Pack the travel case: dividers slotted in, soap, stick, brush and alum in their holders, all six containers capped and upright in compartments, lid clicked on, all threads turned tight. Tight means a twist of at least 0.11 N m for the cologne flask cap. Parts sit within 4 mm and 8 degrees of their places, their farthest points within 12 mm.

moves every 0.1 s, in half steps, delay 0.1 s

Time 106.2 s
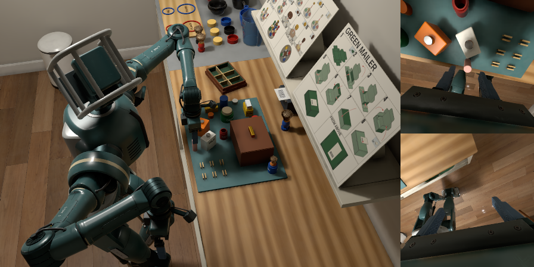C546 R462782418499600500494500400110e396738385 L482825556500600500516500401055e469757629

L500536500
L500530500
L500520500
L500510500
hold
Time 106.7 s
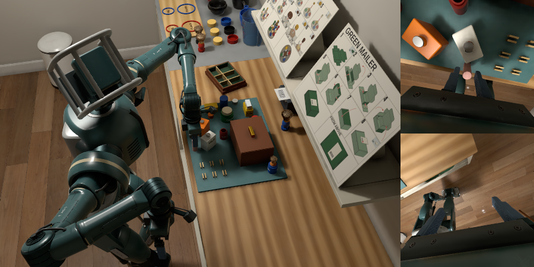C546 R462782418499600500494500400110e396738385 L482833556501600501516500401035e470760628

hold
hold
hold
L500500500500500500466
hold
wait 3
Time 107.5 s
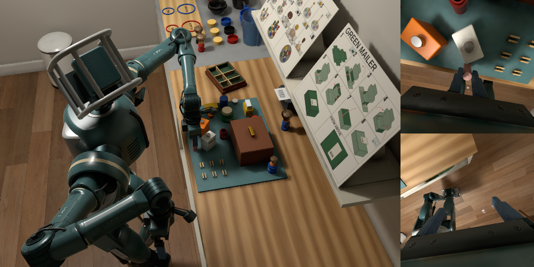C546 R462782418499600500494500400110e396738385 L482833556501600501516501401020e470760628

hold
L500492500
L500478500
L503454501
L504426502e487460506
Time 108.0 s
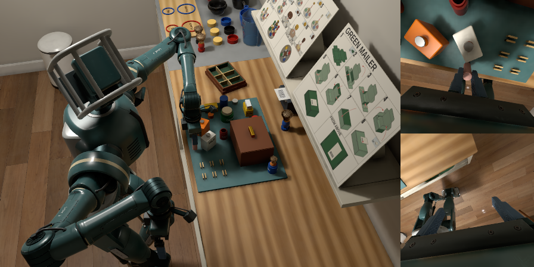C546 R462782418499600500494500400110e396738385 L482830556501600501516501401019e470759628

L514412508500496500500
L529420517500492500500
L554442530501486502500
L577468542501482502500
L590490548500478500500
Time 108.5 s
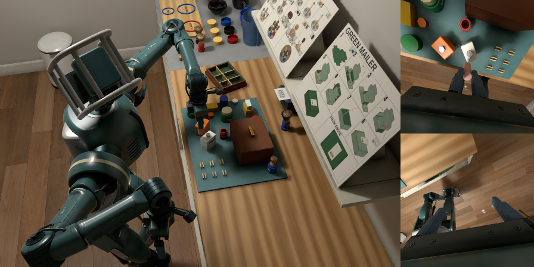C546 R462782418499600500494500400110e396738385 L490811561501600501523500403019e465752631

L593512551500476500500
L579528545500480500500e505508497
L560540533502486499500
L539540521501490497500
L518534510
